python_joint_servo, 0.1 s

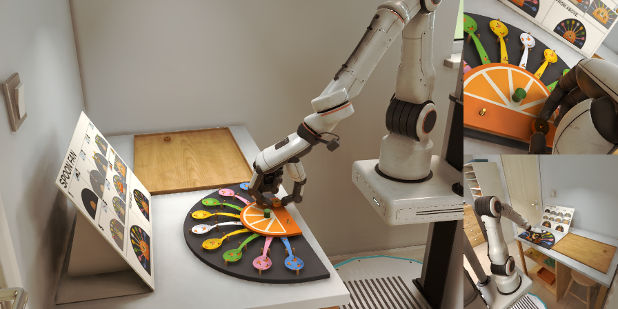R joints -34 0 131 -61 35 75, 507 211 29, 0 1 -100, 99 -14 0, 9, tips 24 44 154, 25 86 156, 9 62 103, -14 57 92, -30 56 83. Torso joints 387. Base. Camera 732 1252 627, -10 -91 -39, -99 12 -2
arm.servo_j([-0.585, -0.001, 2.289, -1.066, 0.603, 1.304])
arm.gripper.move(0.009)
arm.move_thumb(0.024, 0.044, 0.154)
arm.move_index(0.025, 0.086, 0.156)
arm.move_middle(0.009, 0.062, 0.103)
arm.move_ring(-0.014, 0.057, 0.092)
arm.move_little(-0.030, 0.056, 0.083)
torso.move(0.387)
base.move(0.000, 0.000, 0.000)

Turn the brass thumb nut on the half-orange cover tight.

arm.servo_j([-0.678, 0.091, 2.181, -1.124, 0.945, 1.547])
arm.gripper.move(0.000)
arm.move_thumb(0.025, 0.048, 0.152)
arm.move_index(0.025, 0.082, 0.154)
arm.move_middle(0.009, 0.062, 0.098)
arm.move_ring(-0.014, 0.057, 0.088)
arm.move_little(-0.029, 0.057, 0.079)
